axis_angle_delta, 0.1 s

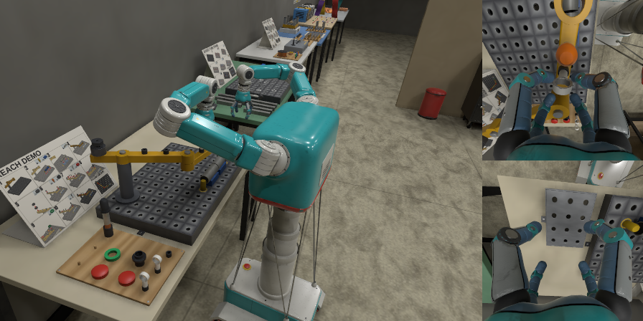R 395 -315 179, 0 1 -100, 54 84 1, 80, tips 0 -47 123, 47 0 123, 0 47 123, -47 0 123. L 365 130 237, 4 4 -100, -67 -74 -6, 37, tips 0 25 123, 25 0 123, 0 -25 123, -25 0 123. Base. Camera -276 1207 868, 34 -79 -50, -90 -43 7

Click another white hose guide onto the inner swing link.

right position: 0.0 0.0 0.0; gripper: 8.0; index: 0.1 0.0 0.0; middle: 0.0 0.0 0.0; ring: 0.0 0.0 0.0
left position: 0.4 1.2 2.8; rotation: 0.74 0.56 -0.38 0.1; gripper: 3.8; thumb: 0.0 0.0 0.0; index: 0.1 0.0 0.0; middle: 0.0 -0.1 0.0; ring: -0.1 0.0 0.0
base: 0.0 0.0 0.0
